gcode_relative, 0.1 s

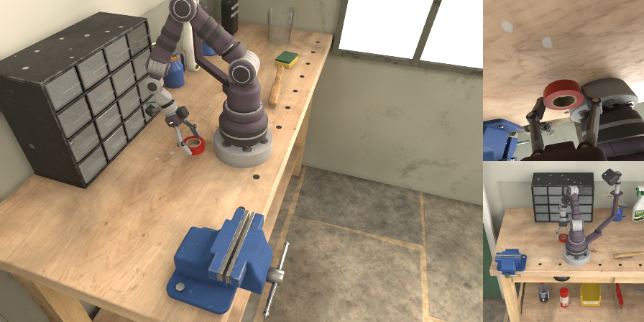R 142 -24 50, -34 30 -89, -67 -74 1, 61. Camera 342 690 628, -33 -68 -66, -90 43 1

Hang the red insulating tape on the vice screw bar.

G91 G1 X0.0 Y0.0 Z0.0 A0.0 B0.0 C0.0 S53.0
